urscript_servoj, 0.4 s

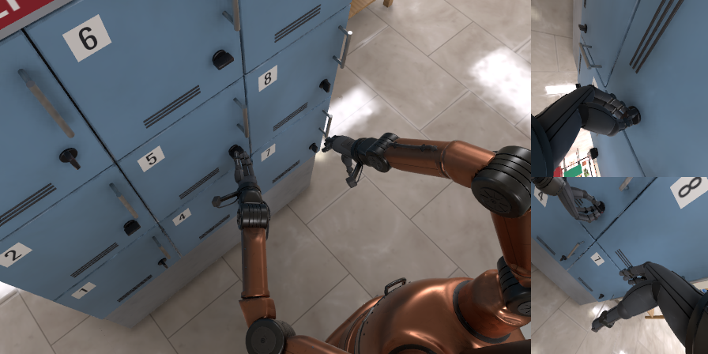R joints -41 38 -42 112 2 3 4, 536 -120 962, 0 0 -100, 100 0 0, 81, tips 13 -10 103, 18 89 104, 3 90 105, -11 90 102. L joints 39 100 83 74 53 -25 25, 743 67 918, 88 -40 25, -15 27 95, 7, tips 12 -29 104, 19 -47 105, 3 -50 105, -10 -50 102. Torso joints 101. Camera 237 374 2059, 32 -26 -91, -64 -77 -1
servoj([-0.7097, 0.6593, -0.7256, 1.9555, 0.0424, 0.0520, 0.0718]) # right
rq_move(0) # right
set_thumb([0.013, -0.010, 0.103]) # right
set_index([0.018, 0.089, 0.104]) # right
set_middle([0.003, 0.090, 0.105]) # right
set_ring([-0.011, 0.090, 0.102]) # right
servoj([0.6775, 1.7392, 1.4416, 1.2876, 0.9334, -0.4312, 0.4361]) # left
rq_move(232) # left
set_thumb([0.012, -0.029, 0.104]) # left
set_index([0.019, -0.047, 0.105]) # left
set_middle([0.003, -0.050, 0.105]) # left
set_ring([-0.010, -0.050, 0.102]) # left
set_torso([0.101])

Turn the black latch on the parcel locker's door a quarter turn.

servoj([-0.7114, 0.6593, -0.7266, 1.9558, 0.0425, 0.0523, 0.0722]) # right
servoj([0.7075, 1.7728, 1.4793, 1.3510, 0.8637, -0.4712, 0.4646]) # left
rq_move(120) # left
set_thumb([0.012, -0.007, 0.104]) # left
set_index([0.020, -0.073, 0.105]) # left
set_middle([0.003, -0.072, 0.105]) # left
set_ring([-0.010, -0.071, 0.102]) # left
